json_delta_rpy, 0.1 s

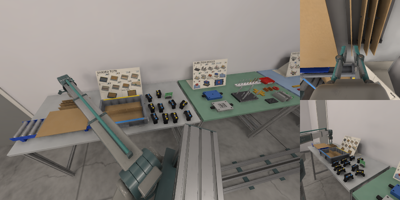R 800 -350 105, -1 -1 -100, 50 -87 0, 19. Base. Camera -18 93 799, 23 -67 -70, -95 -32 0

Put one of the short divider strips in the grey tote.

{"arm": {"position": {"x": 4.0, "y": 1.4, "z": -0.5}}}
